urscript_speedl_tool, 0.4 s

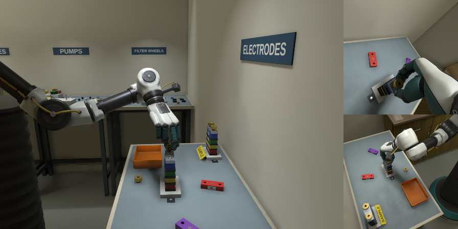R -10 292 714, 0 100 0, 54 0 -84, 18, tips 16 29 124, 24 63 125, 6 62 125, -10 40 62, -21 40 56. Base. Camera 432, 0 26 97, 100 0 0

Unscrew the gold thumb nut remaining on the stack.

speedl(in_tool([-0.001, 0.000, -0.002, 0.02, -0.01, -1.98]), a=5)
rq_move(247)
set_thumb([-0.001, 0.003, -0.001])
set_index([0.000, 0.000, 0.000])
set_middle([0.000, 0.000, 0.000])
set_ring([0.000, 0.000, -0.006])
set_little([-0.001, 0.001, -0.007])
set_base([0.000, 0.000, 0.000])
